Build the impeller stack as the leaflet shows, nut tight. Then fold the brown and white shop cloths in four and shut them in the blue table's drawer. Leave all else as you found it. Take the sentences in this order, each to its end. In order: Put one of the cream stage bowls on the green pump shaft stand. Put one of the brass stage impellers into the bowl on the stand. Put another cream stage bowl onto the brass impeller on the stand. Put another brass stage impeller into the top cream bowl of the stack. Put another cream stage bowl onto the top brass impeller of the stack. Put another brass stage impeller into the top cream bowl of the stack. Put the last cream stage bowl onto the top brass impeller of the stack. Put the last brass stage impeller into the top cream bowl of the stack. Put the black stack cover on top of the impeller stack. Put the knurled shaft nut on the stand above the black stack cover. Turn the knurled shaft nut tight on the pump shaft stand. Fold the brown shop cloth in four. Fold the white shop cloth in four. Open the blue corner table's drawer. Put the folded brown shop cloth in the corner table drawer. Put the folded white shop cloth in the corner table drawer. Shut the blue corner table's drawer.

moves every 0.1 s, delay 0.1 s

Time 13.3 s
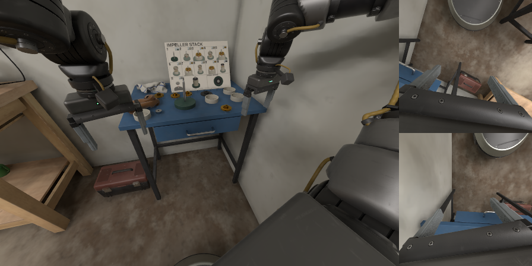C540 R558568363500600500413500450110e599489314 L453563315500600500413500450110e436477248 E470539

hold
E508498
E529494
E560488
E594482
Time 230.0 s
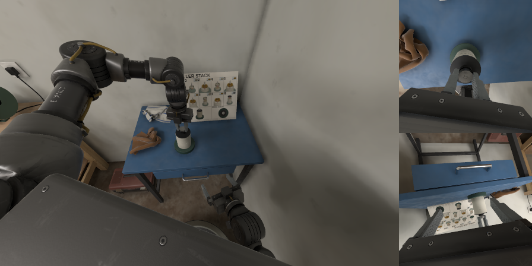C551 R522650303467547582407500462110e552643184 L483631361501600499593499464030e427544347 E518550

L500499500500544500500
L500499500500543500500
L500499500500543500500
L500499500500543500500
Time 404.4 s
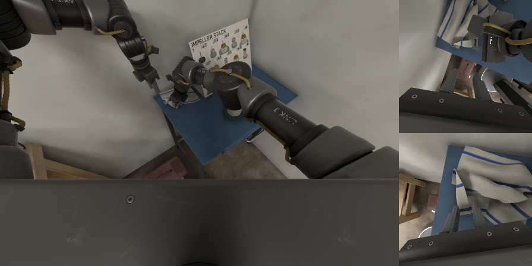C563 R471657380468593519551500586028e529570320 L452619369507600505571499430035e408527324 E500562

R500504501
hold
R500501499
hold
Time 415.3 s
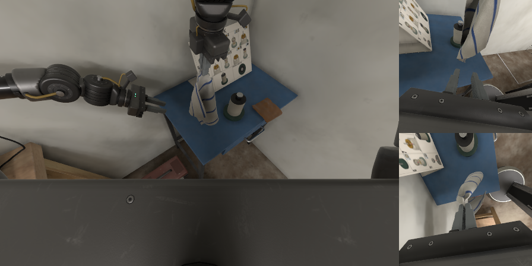C562 R508574342492599512551514415003e572494313 L470610335581557514518500402027e363549294 E500562

hold
hold
hold
hold
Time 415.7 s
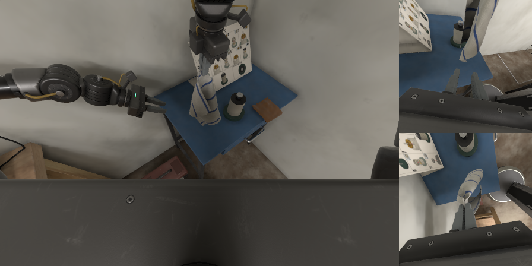C563 R508574342492599512551514415003e572494313 L470610335581557514518500402027e363549294 E500562

hold
hold
hold
hold
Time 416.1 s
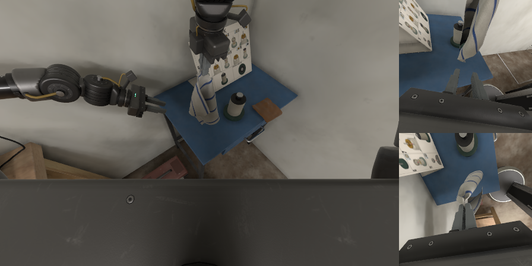C563 R508574342492599512551514415003e572494313 L470610335581557514518500402027e363549294 E500562

hold
hold
hold
hold
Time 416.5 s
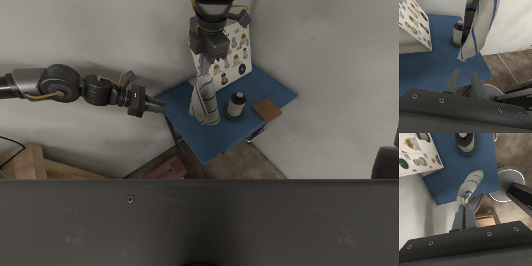C562 R508574342492599512551514415003e572494313 L470610335581557514518500402027e363549294 E500562

hold
hold
hold
hold
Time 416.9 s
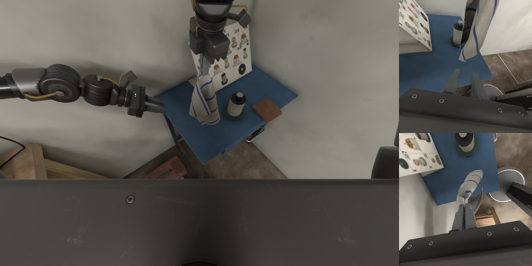C563 R508574342492599512551514415003e572494313 L470610335581557514518500402027e363549294 E500562

hold
hold
hold
hold
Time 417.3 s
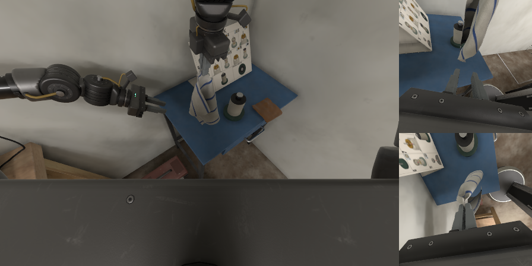C563 R508574342492599512551514415003e572494313 L470610335581557514518500402027e363549294 E500562

hold
hold
hold
hold
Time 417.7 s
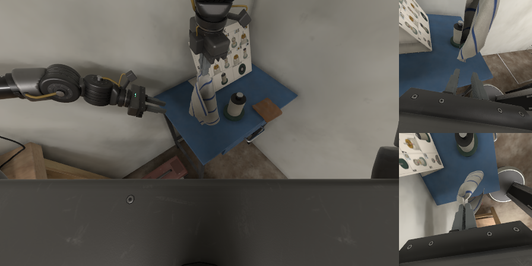C563 R508574342492599512551514415003e572494313 L470610335581557514518500402027e363549294 E500562

hold
hold
hold
hold
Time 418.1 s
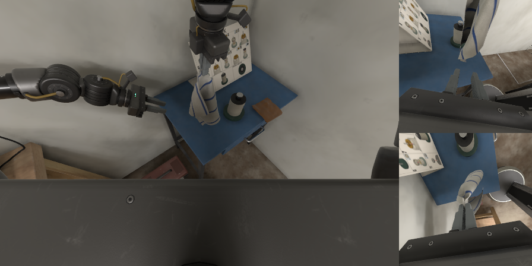C563 R508574342492599512551514415003e572494313 L470610335581557514518500402027e363549294 E500562

hold
hold
hold
hold
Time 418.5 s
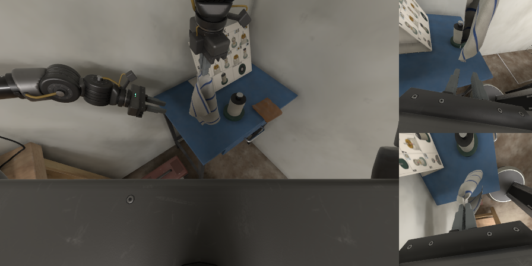C563 R508574342492599512551514415003e572494313 L470610335581557514518500402027e363549294 E500562

hold
hold
hold
hold
hold
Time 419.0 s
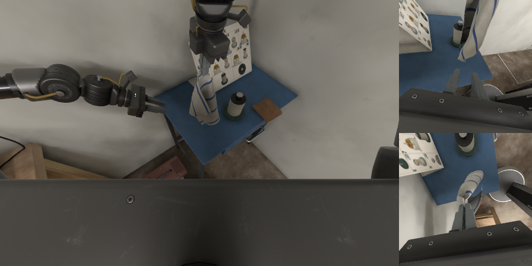C563 R508574342492599512551514415003e572494313 L470610335581557514518500402027e363549294 E500562

hold
hold
hold
hold
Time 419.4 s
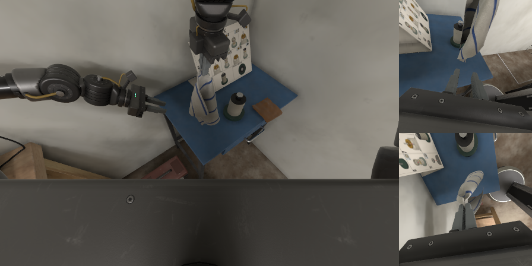C563 R508574342492599512551514415003e572494313 L470610335581557514518500402027e363549294 E500562

hold
hold
hold
hold
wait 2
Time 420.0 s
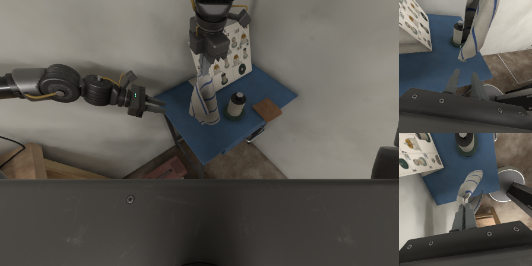C563 R508574342492599512551514415003e572494313 L470610335581557514518500402027e363549294 E500562

hold
hold
hold
hold
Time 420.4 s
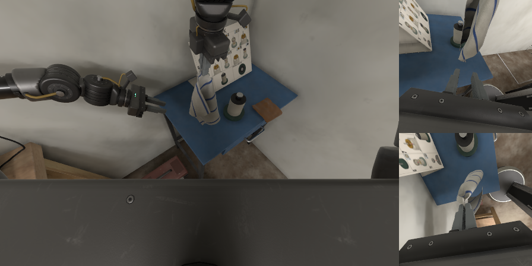C563 R508574342492599512551514415003e572494313 L470610335581557514518500402027e363549294 E500562

hold
hold
R500500500500499500500
R500500500500498500500
R500500500500495499500
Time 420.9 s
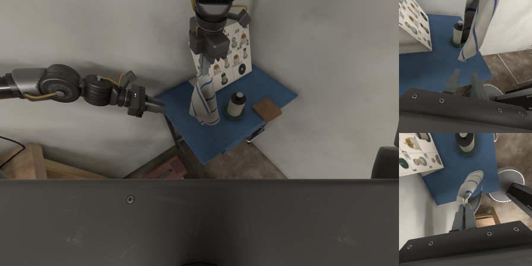C562 R508575342492599512551514415003e572494313 L470610335581557514518500402027e363549294 E500562

R501499499501492499500 L501499500
R501499499501489498500
R501500499501486498500 L501499500
R500500499501484498500 L501499500
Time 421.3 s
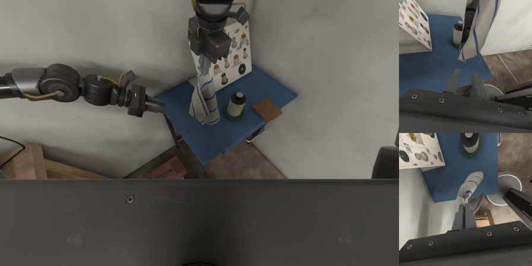C562 R509574341492599512561514422003e572493313 L470610335581557514518500402027e363549294 E500562

R500500499501482498500 L501499501
R500500499502481498500 L501499501
R500500499502481498500 L501499501
R501500499502481498500 L501499500
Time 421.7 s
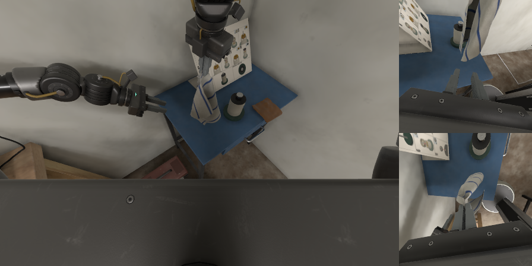C563 R509575341492599512579513440003e571493312 L471610335581557514518500402027e364549294 E500562

R501500499501481498500 L501499500500500499500
R501500499501481498500e499494496 L501499500
R500499500501481498500 L501499501
R500499499502482498500 L501499501
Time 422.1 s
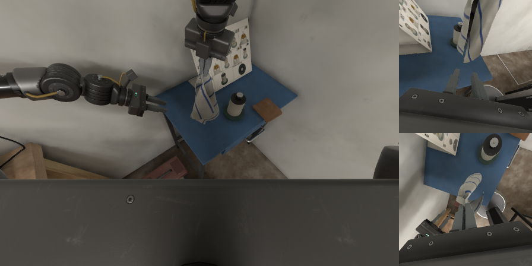C563 R509575341492599511592512463003e571492311 L471610335581557514518499402027e363549294 E500562

R500500499502481498500 L501499501
R501500499502481498500
R501500499501481497500 L502499501
R500500499501481497500 L502499501
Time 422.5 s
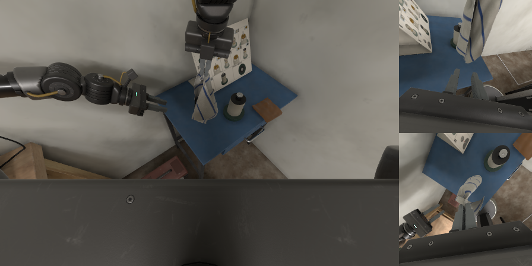C563 R509575341492599512599510489003e571490310 L471609336581557514518499402027e364549295 E500562

R500500499502482498500 L502498501500500499500
R500500499502482498500 L501498501
R501500499502481498500 L502498501501500499500
R501500499501481498500 L503498501
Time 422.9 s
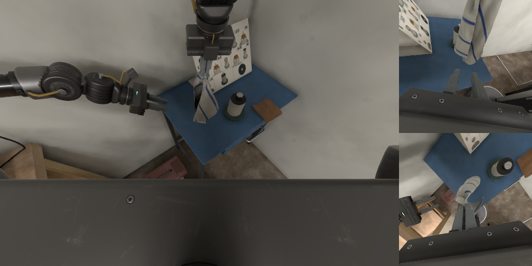C563 R509575340492599512599506515003e571489309 L472609336582556514518499402027e364549295 E500562

R501499499501481498500 L503498501500500499500
R500499499501481498500 L503498502
R500500499502481498500e497494495 L503498502500500499500
R500500499502482498500 L503498502
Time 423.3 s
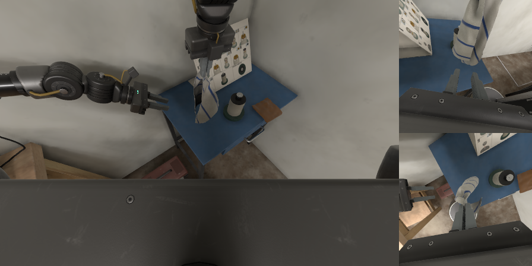C563 R509575340492599511591503541003e571488308 L473608337582555514518499402027e365549296 E500562

R500499499502481498500 L503498502500500499500
R501500499501481498500 L503498502
R501500499501481497500 L503498502500500499500
R501500499502482497500 L503497502501500499500
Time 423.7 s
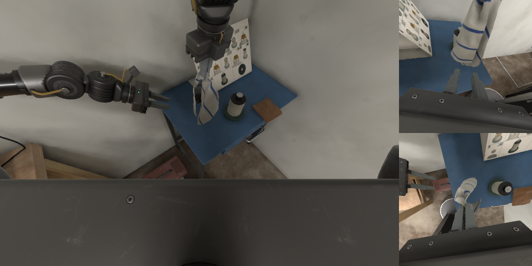C562 R509575340492599511578499563003e570486307 L474607338583554514517499402027e365549297 E500562

R500499499502482498500 L503497502
R500500499502481498500 L503497502500500499500
R501500499501481498500 L503498502500500499500
R501500499501481498500 L503498503500500499500
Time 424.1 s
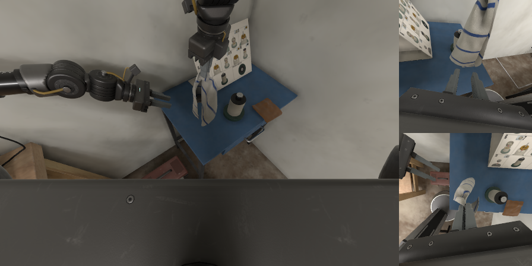C562 R509575339492599512559495581003e570485306 L476606339584553515517499402027e366549297 E500562

R501500499501481498500 L503498503
R500500499502481498500 L504497503500500498500e502498503
R500499499502482498500 L504496503
R500499499502482497500 L505496503501500498500
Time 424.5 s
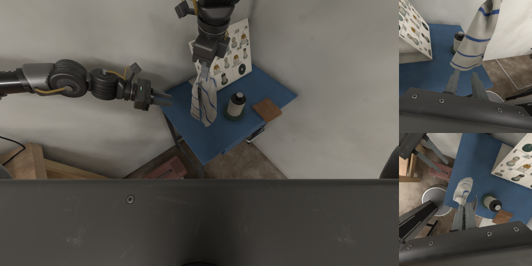C563 R509575339492599512532491594003e569484305 L477605340585551515517499402027e367549299 E500562

R500499499501481497500e496495495 L506496503
R500500499501481498500 L506497503500500498500
R500500500501481498500 L505496504
R501500500502481498500 L505496504500499498500
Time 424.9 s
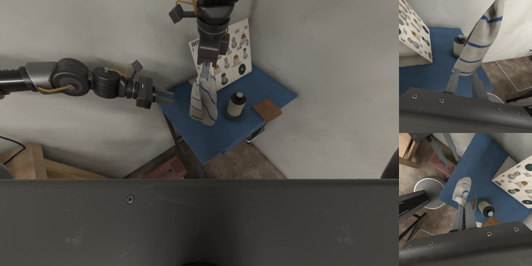C562 R509575339492599512510489599003e568482303 L479604341586549515517499402027e368549300 E500562

R501500499502481498500 L506495505501500498500
R501500499502481498500 L506496504501500498500
R500499499501482498500 L505496504
R500500499501481498500 L505496503500500498500
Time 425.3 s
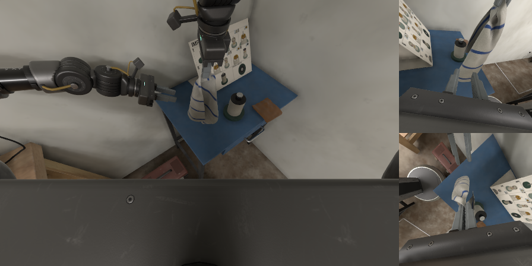C562 R510575338492599512483487598003e568481302 L481602343587547515518500402027e369549301 E500562

R500500499501481498500 L505496504
R501500499502481497500e496495494 L506496504500500498500
R501500499502482497500 L506496504
R500500499501483498500 L505496503501500498500
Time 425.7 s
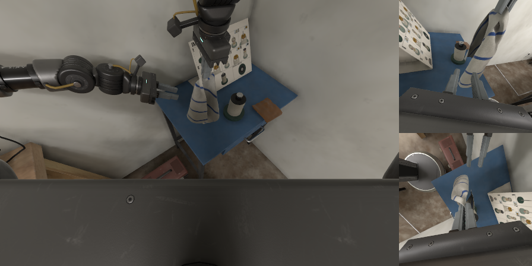C563 R510575338492599512458486589003e567480301 L484600344588545515517499402027e370550302 E500562

R500499499501485498500 L504496503
R500499499501487499500 L504497503
R500500499501489499500 L503498502500500499500
R501500500501493499500 L502499501
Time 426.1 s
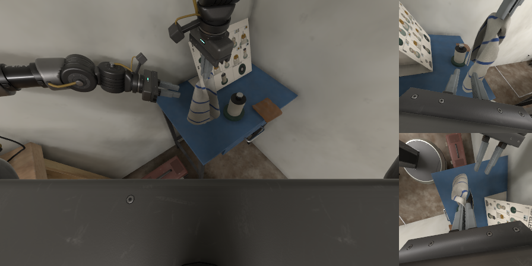C563 R510574338492599512440486579003e566479300 L485599346589543516517500402027e371550303 E500562

R501500500500496499500
R500500500500498500500 L501499500
R500500500500499500500
hold
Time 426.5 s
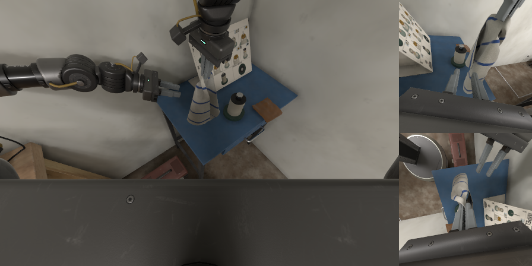C562 R510575338492599512436486575003e566479300 L486599346589543516517500402027e372550304 E500562

L500500500
hold
hold
hold
hold
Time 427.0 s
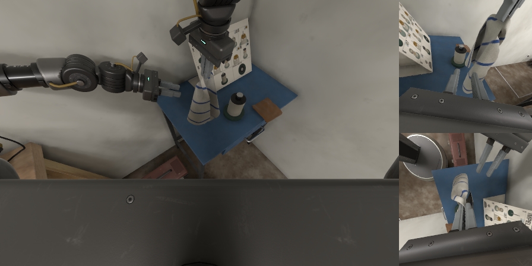C562 R510574338492599512436486575003e566479299 L486599346589543516517500402027e372550304 E500562

R500500499
hold
hold
hold
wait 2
